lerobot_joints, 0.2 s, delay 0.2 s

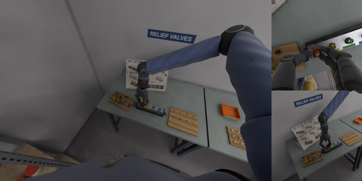R joints 93 17 -118 109 -63 -7 -53, 628 16 74, 0 1 -100, -59 -80 -1, 19, tips 0 -22 176, 15 19 178, -15 19 178. Torso joints 864. Base. Camera 135 6 825, 63 8 -77, 12 -99 0
{"j1.pos": 92.9, "j2.pos": 16.5, "j3.pos": -118.3, "j4.pos": 109.2, "j5.pos": -62.9, "j6.pos": -6.5, "j7.pos": -53.0, "grip.pos": 12, "thumb_x.pos": 0.0, "thumb_y.pos": -21.9, "thumb_z.pos": 176.1, "index_x.pos": 15.2, "index_y.pos": 19.2, "index_z.pos": 177.9, "middle_x.pos": -15.2, "middle_y.pos": 19.1, "middle_z.pos": 178.0, "t1.pos": 864.4, "forward.pos": 0.0, "left.pos": 0.0, "turn_left.pos": 0.0}

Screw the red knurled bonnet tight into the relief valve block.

{"j1.pos": 89.8, "j2.pos": 18.1, "j3.pos": -113.9, "j4.pos": 109.0, "j5.pos": -67.1, "j6.pos": -8.3, "j7.pos": -8.5, "grip.pos": 3, "thumb_x.pos": 0.0, "thumb_y.pos": -3.0, "thumb_z.pos": 168.6, "index_x.pos": 15.2, "index_y.pos": 5.3, "index_z.pos": 172.9, "middle_x.pos": -15.2, "middle_y.pos": 4.4, "middle_z.pos": 172.9, "t1.pos": 863.7, "forward.pos": 0.0, "left.pos": 0.0, "turn_left.pos": 0.0}
